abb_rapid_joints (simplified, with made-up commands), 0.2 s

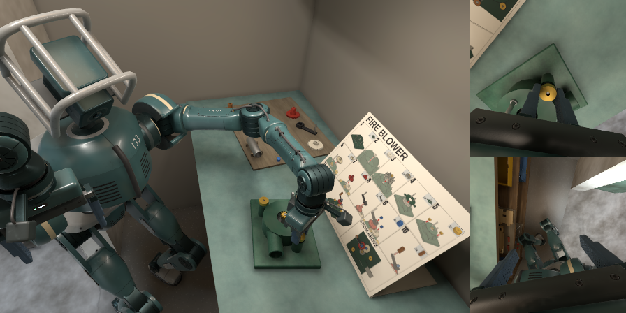R joints 151 52 -100 110 -39 112 -94, 277 -221 303, -1 0 -100, -35 -94 0, 110. L joints 100 22 -92 60 97 -97 -153, 585 156 86, 0 0 -100, -20 -98 0, 27. Torso joints 251. Base. Camera 670 -288 733, -41 62 -67, 83 55 1
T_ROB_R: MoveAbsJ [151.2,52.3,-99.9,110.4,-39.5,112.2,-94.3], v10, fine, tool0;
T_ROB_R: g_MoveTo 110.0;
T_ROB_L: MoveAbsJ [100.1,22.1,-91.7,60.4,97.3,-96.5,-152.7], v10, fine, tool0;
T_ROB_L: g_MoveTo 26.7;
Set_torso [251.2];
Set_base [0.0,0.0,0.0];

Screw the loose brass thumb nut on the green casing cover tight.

T_ROB_R: MoveAbsJ [151.1,52.3,-99.9,110.5,-39.5,112.1,-94.3], v10, fine, tool0;
T_ROB_L: MoveAbsJ [100.8,22.1,-93.0,60.1,98.4,-95.9,-124.2], v30, fine, tool0;
T_ROB_L: g_MoveTo 41.7;
